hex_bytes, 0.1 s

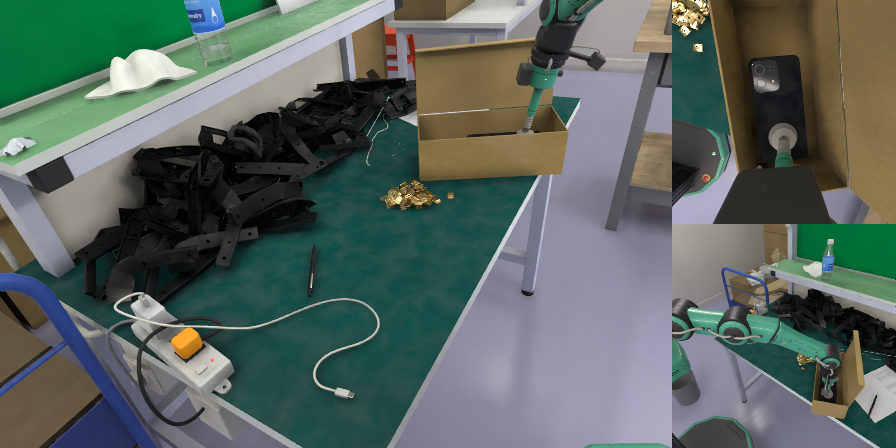R 355 485 940, -13 98 11, 17 -9 98, 0. Camera 544, -8 57 82, 99 13 0

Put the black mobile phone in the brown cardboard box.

7E77F0892800800800FFF
